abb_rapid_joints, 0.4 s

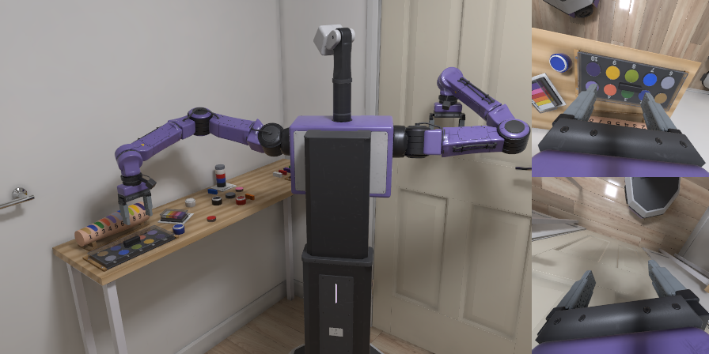R joints 78 95 135 129 -5 -151 101, 321 -368 279, 0 0 -100, 0 100 0, 94. L joints 139 72 -125 84 104 -95 -70, -200 670 117, 0 0 -100, -88 48 -1, 79. Torso joints 755. Base. Camera -1536 -129 756, 91 23 -33, 23 -97 -5
T_ROB_R: MoveAbsJ [77.6,95.1,134.7,128.9,-5.1,-150.7,101.4], vmax, fine, tool0;
T_ROB_R: g_MoveTo 94.0;
T_ROB_L: MoveAbsJ [139.0,72.5,-125.4,84.2,104.1,-95.4,-69.8], vmax, fine, tool0;
T_ROB_L: g_MoveTo 78.5;
Set_torso [754.9];
Set_base [0.0,0.0,0.0];

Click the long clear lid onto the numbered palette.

Stop;
